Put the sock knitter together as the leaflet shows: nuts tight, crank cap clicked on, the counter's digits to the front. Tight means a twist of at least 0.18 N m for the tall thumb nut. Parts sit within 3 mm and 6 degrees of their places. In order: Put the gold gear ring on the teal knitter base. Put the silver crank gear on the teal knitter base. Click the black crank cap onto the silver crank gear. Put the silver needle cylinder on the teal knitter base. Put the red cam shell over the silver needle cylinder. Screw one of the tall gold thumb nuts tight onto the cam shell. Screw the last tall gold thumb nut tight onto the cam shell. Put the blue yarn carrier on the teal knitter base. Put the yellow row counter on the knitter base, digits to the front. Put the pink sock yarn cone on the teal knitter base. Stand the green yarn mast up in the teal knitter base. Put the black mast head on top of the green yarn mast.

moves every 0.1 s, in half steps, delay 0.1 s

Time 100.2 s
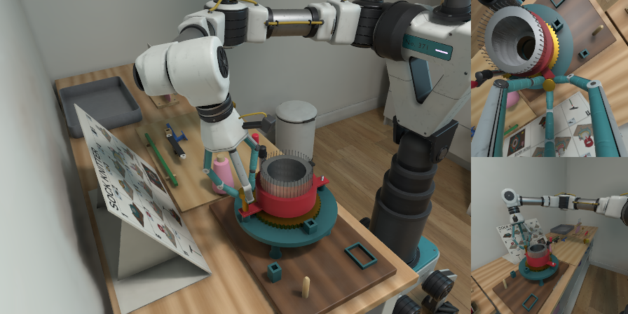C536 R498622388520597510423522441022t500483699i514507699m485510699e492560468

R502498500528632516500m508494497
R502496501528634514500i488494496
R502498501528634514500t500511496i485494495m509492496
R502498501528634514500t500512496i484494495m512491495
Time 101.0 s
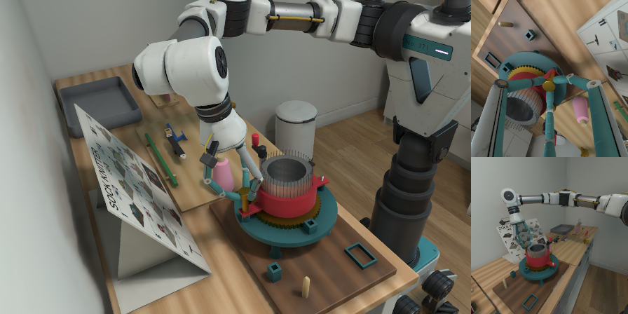C536 R498622387520597510445503583020t500484698i514506699m485510699e493553469

R504498501528632514500m514489494
R504498501528634514500
R506498501530634513500
R506500501530634513500i480493493e508478498
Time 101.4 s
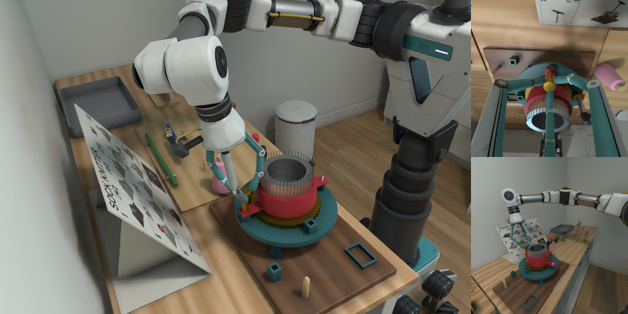C536 R497622387520598510521486597020t500485698i514507699m485510699e494551469

R506500501530634513500
R506500501528634514500
R506500501528634514500
R506500501528632512500
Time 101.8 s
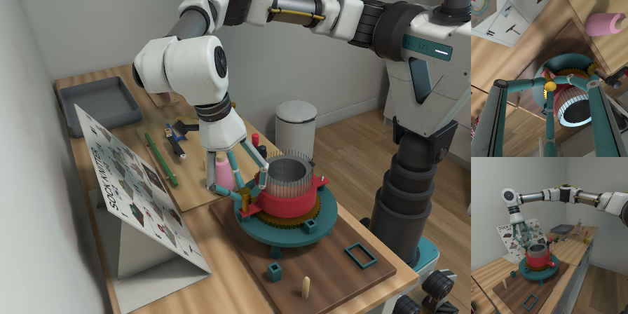C536 R497622388520598510584478549020t500486698i514508699m485511699e495546469

R508500498528632512500t500509498i479493492m514488494
R508500498528632512500e509476494
R508500498530634513500
R505500497530634513500
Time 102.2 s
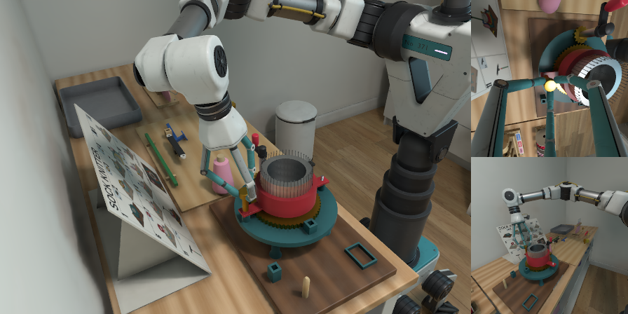C536 R498622388520598509594484472020t500485698i514508700m486510698e496542469

R505500497528634514500
R503500497528634514500i479494492m512490495
R503500497528634514500e514474489
R503500497526626512500
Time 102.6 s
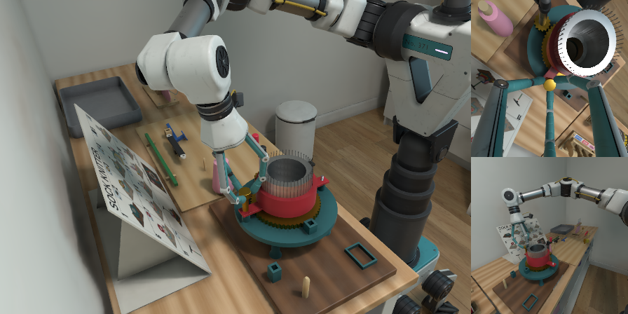C536 R498622388519598510546500411020t500484699i515507699m486509697e499537468

R503500497518590508500t501512496i478495492m510491497
hold
R502500500504516501500
hold
